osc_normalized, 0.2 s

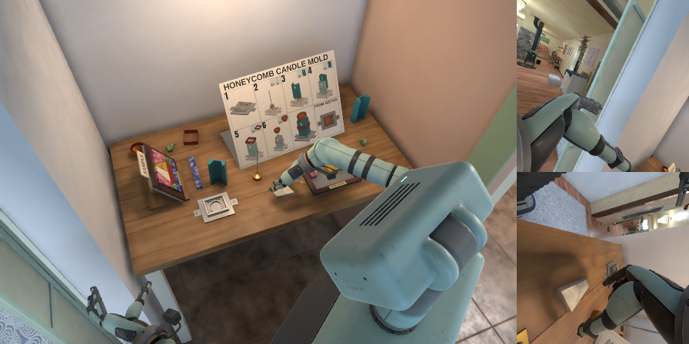R 416 -402 49, 51 -13 -85, 26 96 1, 49, tips 13 -2 105, 13 81 106, 5 37 62. L 432 171 328, 71 -65 -28, -70 -71 -12, 81, tips 13 10 103, 18 -89 104, 3 -89 105. Base. Camera 47 262 1077, 35 -51 -79, -82 -57 0

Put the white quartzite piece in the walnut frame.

[-0.040, 0.011, -0.107, 0.000, 0.000, 0.000, -0.21, 0.000, 0.000, 0.000, 0.000, 0.000, 0.000, 0.000, 0.000, 0.000, 0.000, 0.000, 0.000, 0.000, 0.000, 0.000, -1.00, 0.000, 0.000, 0.000, 0.000, 0.000, 0.000, 0.000, 0.000, 0.000, 0.000, 0.000, 0.000]
